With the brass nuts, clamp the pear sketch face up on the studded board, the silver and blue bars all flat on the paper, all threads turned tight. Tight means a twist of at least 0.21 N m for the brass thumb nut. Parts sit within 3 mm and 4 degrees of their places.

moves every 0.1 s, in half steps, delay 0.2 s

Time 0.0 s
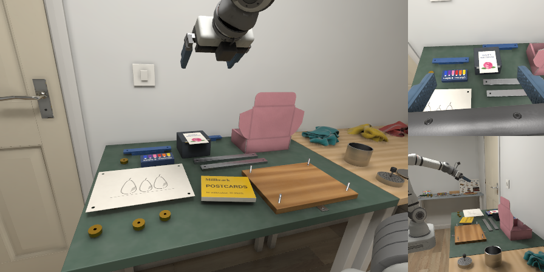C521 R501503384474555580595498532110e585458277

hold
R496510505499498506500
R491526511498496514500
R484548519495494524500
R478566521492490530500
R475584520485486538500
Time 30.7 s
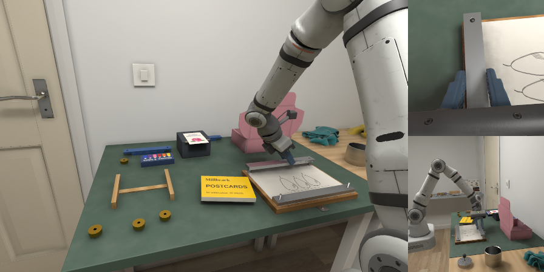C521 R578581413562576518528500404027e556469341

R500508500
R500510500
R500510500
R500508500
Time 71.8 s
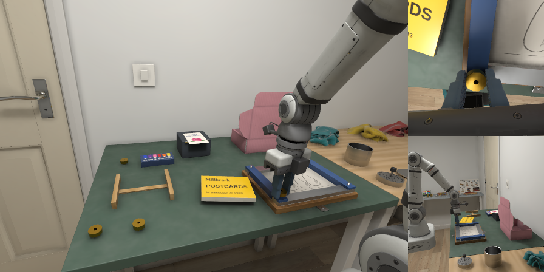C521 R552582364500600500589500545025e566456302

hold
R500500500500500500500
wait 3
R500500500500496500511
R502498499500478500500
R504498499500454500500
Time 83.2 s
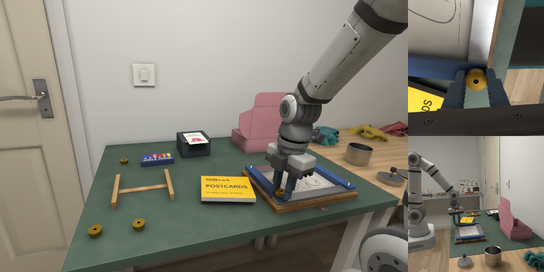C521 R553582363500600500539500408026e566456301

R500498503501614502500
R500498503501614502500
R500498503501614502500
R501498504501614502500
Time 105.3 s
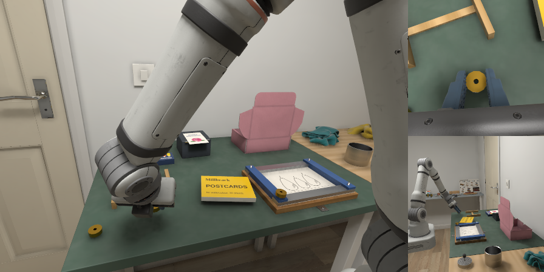C521 R475581352502579561600500498025e531463301

R598480557502520499500
R600480559502520499500
R598484560502520499500
R597486558502520499500
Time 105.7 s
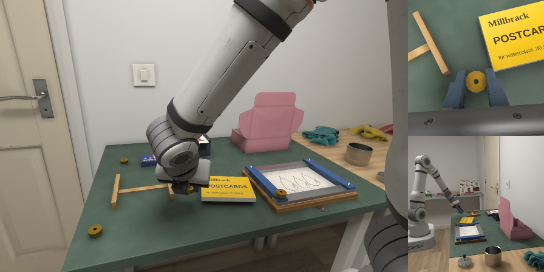C521 R496577364511579560598499483025e543459303

R600490559500520497500
R601492557500520497500
R601494557499522498500
R602496555500522500500
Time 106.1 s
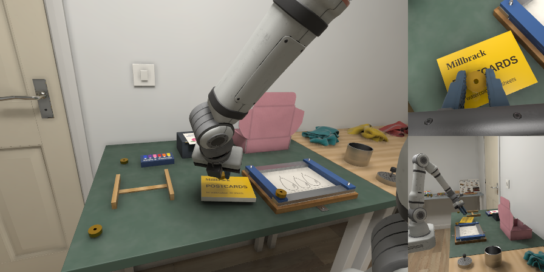C521 R517574376520579558595499469025e552458304

R602498555502520499500
R603498553500520497500
R602498552500520497500
R602498552500520497500
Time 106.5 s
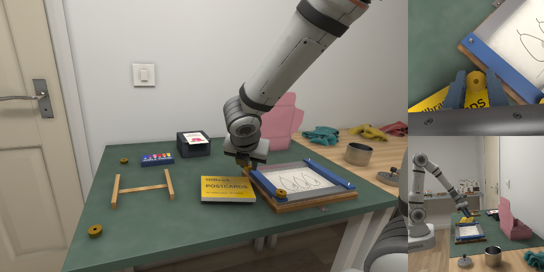C521 R538573387529579553589498455025e558457306

R604498551500518497500
R603498553500518497500
R603498553502520499500
R602496555503520500500
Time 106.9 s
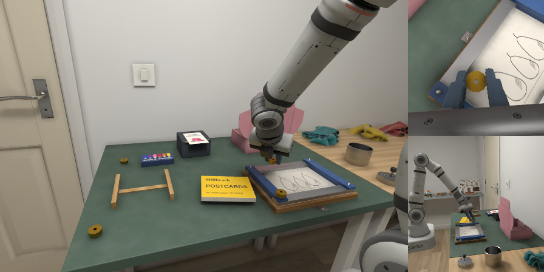C521 R560573398537579548582497442025e561458311

R599496551503518500500
R596498546503518500500
R582504541503516500500
R568510535503514500500
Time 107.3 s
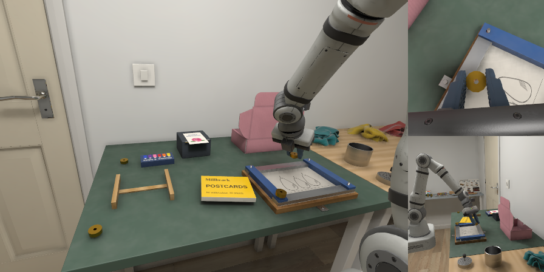C521 R581573408543579543573498432025e565459319

R543518521
R520524510500504500500
R505516504
hold
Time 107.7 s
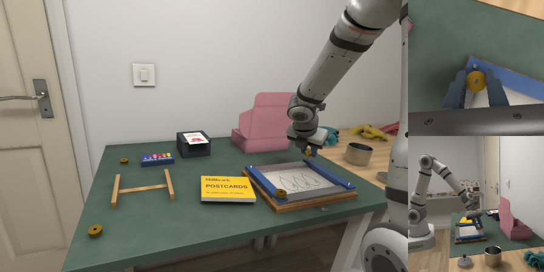C521 R596575415546579540566499425025e568462327

hold
hold
R510502510
R519504519
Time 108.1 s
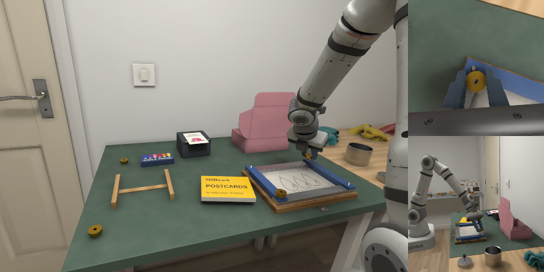C521 R596577415547579540565499424025e569463329

R521506522
R517506520
R509504513
R504506505
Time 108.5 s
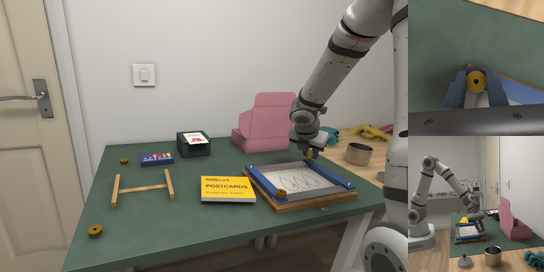C521 R599578418547579540565499424025e570464332

R500506500
R499508498
R500506500
R500506500
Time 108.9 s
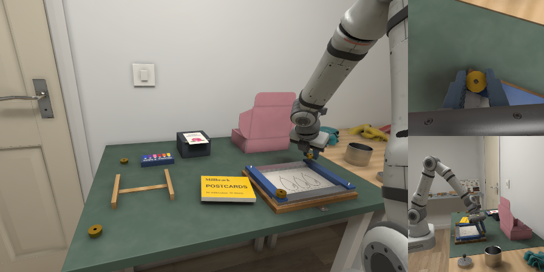C521 R601579420547579540566499425025e570465334

hold
hold
hold
R502500499500500500515
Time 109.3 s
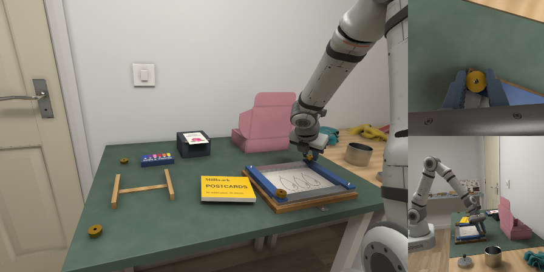C521 R600580420547579540566499425025e570465335

hold
hold
R500500500
hold
hold
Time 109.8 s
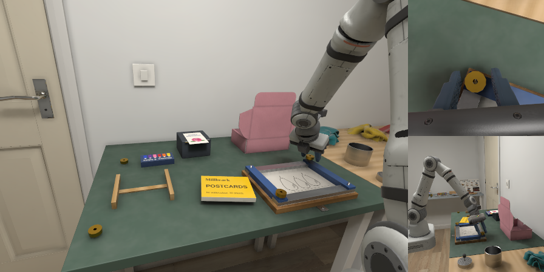C521 R601580420547579540566499425040e570465335

R500500500498500501500
R500500500495500506500
R500502500489500513500
R502502499487500517500
R500502497483500520500
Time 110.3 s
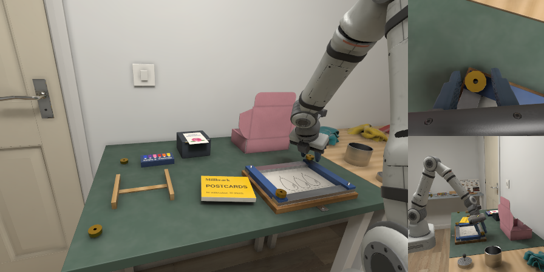C521 R601581420545581538566499425040e571465335

R500502497476500525500
R499504498472500530500
R498504497470500534500
R495502496472500536500
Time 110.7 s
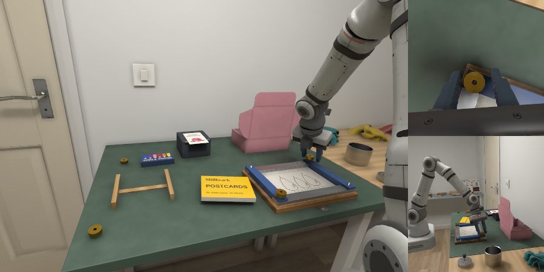C521 R601581419533591527565499424040e573466336

R496502498475500530500
R496502498480500524500
R498500497486500518500
R499500498491500511500
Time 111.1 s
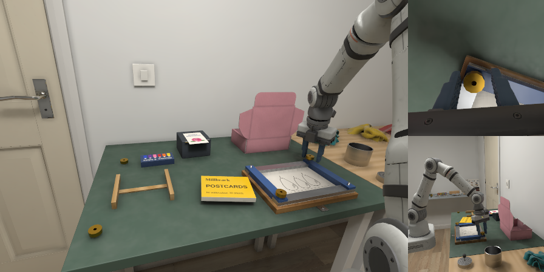C521 R600582419509599508565500424040e579469341

hold
R500500500498500501500
hold
hold
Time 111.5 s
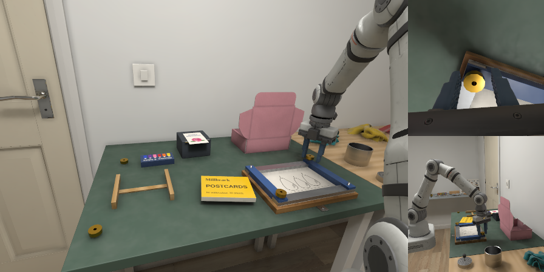C521 R599582419500600501566500424040e581471344

hold
R497500500500500500476
R493500500500504500500
R494500502500520500500
R498498501500544500500
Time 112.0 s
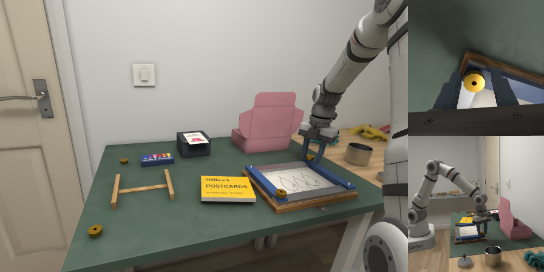C521 R599582419500600500566500424040e581471344

R500498500500572500500
R500498500501594502500
R500498500501604502500
R500498500501606502500
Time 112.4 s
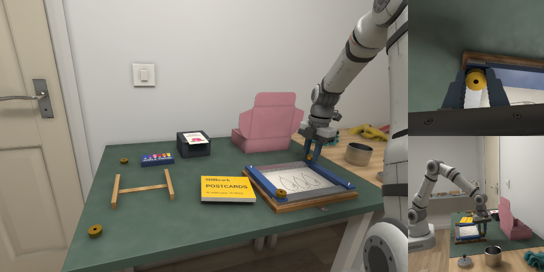C521 R599582419500600500540500408026e581471344

R498498501500606500500
R500498503500606500500
R500498503501606502500
R500498503501606502500
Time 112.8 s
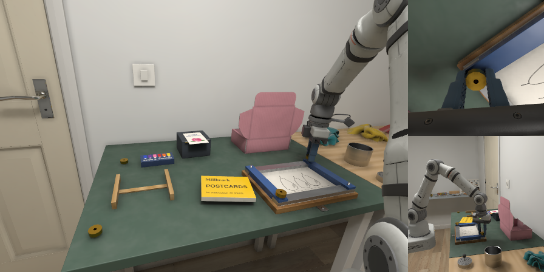C521 R599582419500600500465500406025e581471344

R500498503501606502500
R500498503501606502500
R501498504503606500500
R501498504503606500500
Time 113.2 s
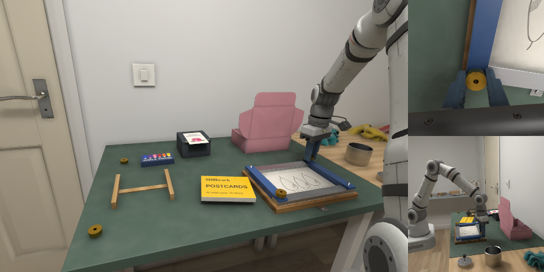C521 R598582418500600499409500458025e581471344

R502498503503606500500
R502498503503606500500
R502498503503606500500
R502498503503606500500
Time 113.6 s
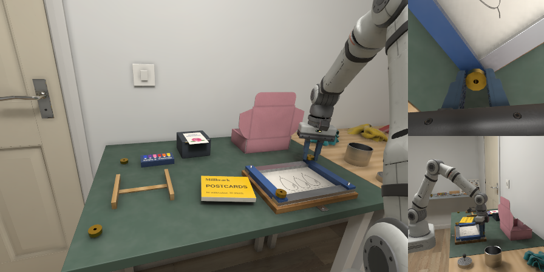C521 R598582418501600499403501524025e581471344

R502498503503606500500
R502498503503606500500
R504498502503606500500
R504498502504606499500
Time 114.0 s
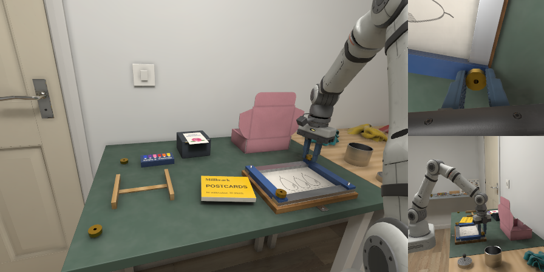C521 R598582419500600499456501590025e581472345

R504498502504606499500
R504498502503606500500
R504498502503606500500
R503498500502606499500
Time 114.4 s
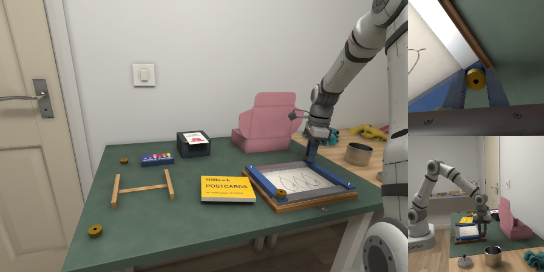C521 R598582419500600499531501595025e581472345

R503498500502606499500
R503498500502602499500
R503498500502586499500
R503498500502564499500
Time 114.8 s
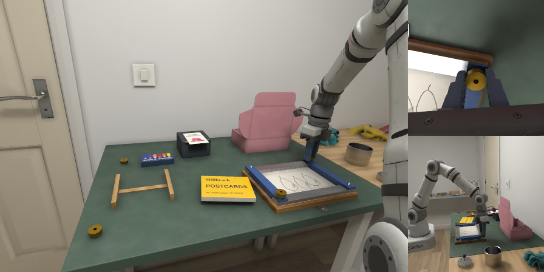C521 R598582419500600500589500547025e581471344

R502498499502534499500
hold
hold
R502498499500478500511
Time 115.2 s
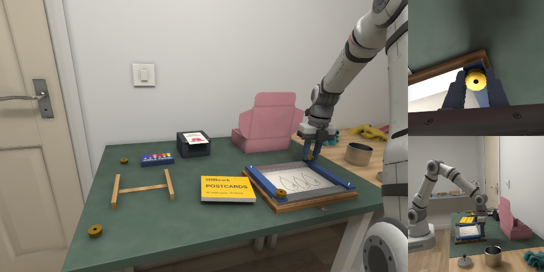C521 R598582419500600500600500501025e581471344

R502498499500454500500
R502498499500424500500
R502498499500400497500
R500500500500388497500
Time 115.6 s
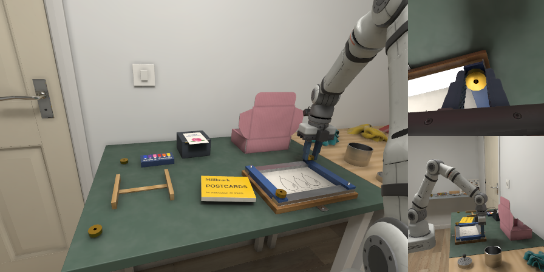C521 R598582419500600500599500515025e581471344

R500500500499386498500
R500500500500386500500
R500500500500386500500
R500498500499386498500
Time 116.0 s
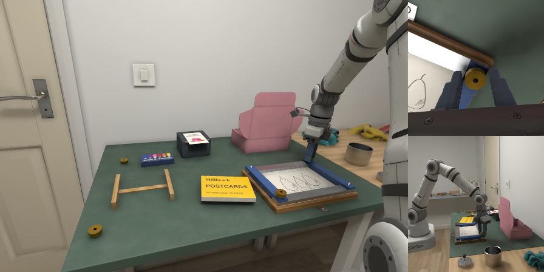C521 R599582419501600500560499580036e581471344

R500500500499386498500
R500500500499386498500
R500500500499386498500
R500498500500386500500
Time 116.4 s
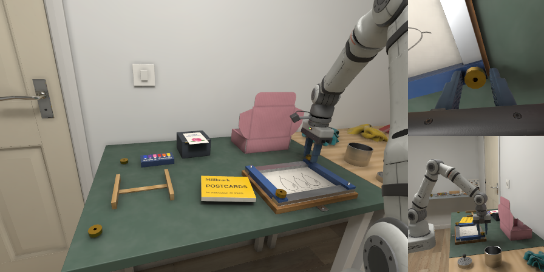C521 R599582419500600500481500598036e581471344

R500500500500386500500
R500500500499386498500
R500500500499386498500
R500500500499386498500
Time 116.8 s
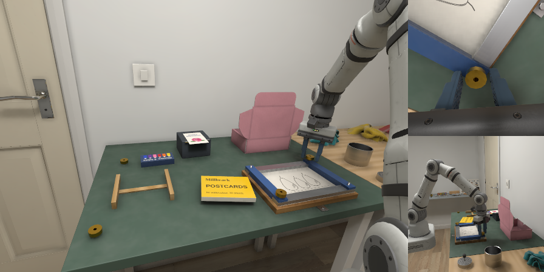C521 R599582419500600501415500552036e581471344

R502498499500386500500
R500500500500386500500
R500500500499388498500
R500500500500386497500
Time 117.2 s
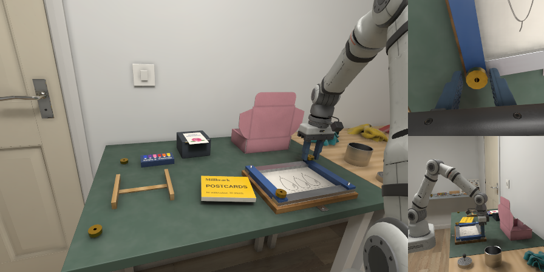C521 R599582419500600500404500472036e581471344

R500498500502386499500
R500498500500386500500
R500500500499386498500
R500500500499386498500
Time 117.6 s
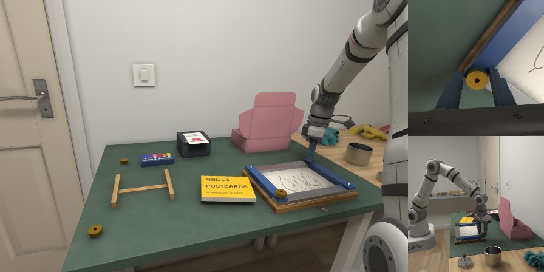C521 R599582419500600501456500410036e581471344

R499500498499386498500
R500500500500386500500
R500500500500390500500
R500500500500412500500
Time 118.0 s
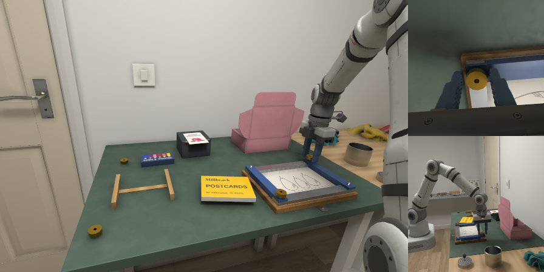C521 R599582419500600500537500407036e581471344

R500500500502440499480
R500500500500486500500
R502498499500532500500
R500500500500574500500
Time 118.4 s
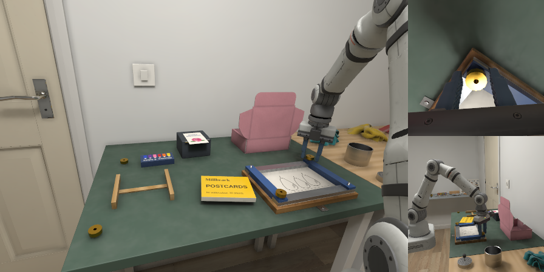C521 R598582419500600500585500448036e581471344

R500500500500600500500
R500500500501612502500
R500500500501614502500
R498498501501614502500
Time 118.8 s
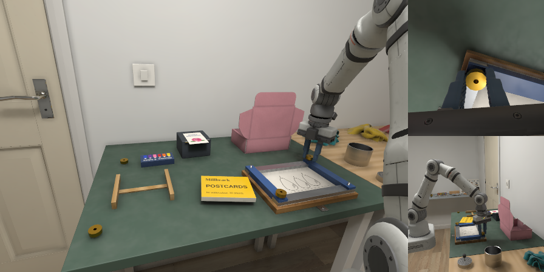C521 R599582419500600500554500416025e581471344

R498498501501614502500
R498498501501614502500
R500498503501614502500
R500498503503614500500
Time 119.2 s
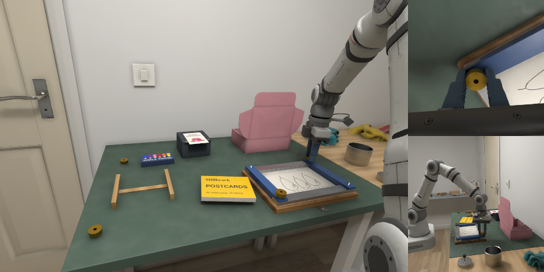C521 R599582419500600500475500403025e581471344

R500498503503614500500
R500498503503614500500
R501498504503614500500
R501498504503612500500
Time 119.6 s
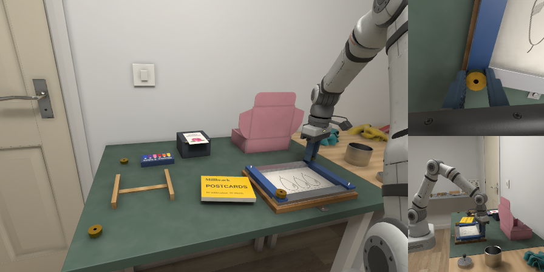C521 R599582418500600499411500454025e581471344

R501498504503614500500
R501498504503614500500
R504498505504614499500
R504498505504614499500
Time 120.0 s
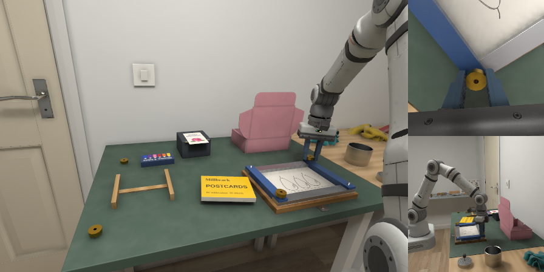C521 R598582418500600499406501534025e581471345

R504498505503614500500
R505498504503614500500
R504498502503614500500
R504498502503614500500
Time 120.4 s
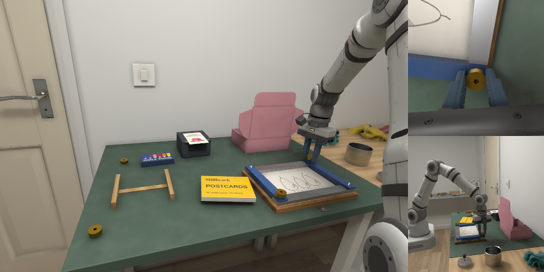C521 R598582418500600499462501592025e581472345

R504498502503614500500
R504498502502614499500
R506498501502614499500
R504498499502614499500
